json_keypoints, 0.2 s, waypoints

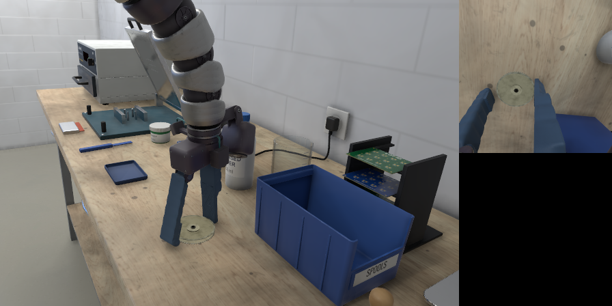R 634 41 14, 9 3 -100, 93 35 9, 99. Camera 321 -526 416, 50 79 -37, 85 -52 4
{"arm": {"points": [623.7, 37.0, 133.5, 578.7, 20.3, 8.6, 689.4, 61.5, 19.5]}}

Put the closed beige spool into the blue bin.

{"arm": {"points": [623.5, 36.6, 132.9, 585.8, 22.7, 8.7, 681.6, 58.3, 18.1]}}
